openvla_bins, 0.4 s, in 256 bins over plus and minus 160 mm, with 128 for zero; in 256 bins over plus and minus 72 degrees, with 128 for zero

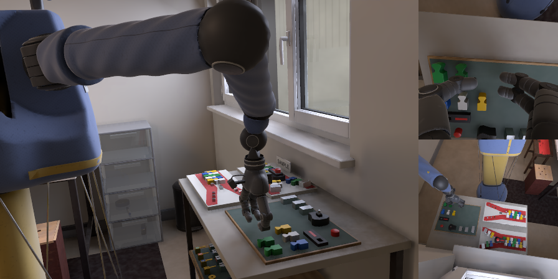R 145 253 1097, 7 97 22, -25 -20 95, 40, tips 0 -32 158, 15 30 160, -15 30 160. Camera 537, -7 -97 -21

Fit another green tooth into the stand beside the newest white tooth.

137 139 88 128 128 128 66 128 128 128 128 128 128 128 128 128
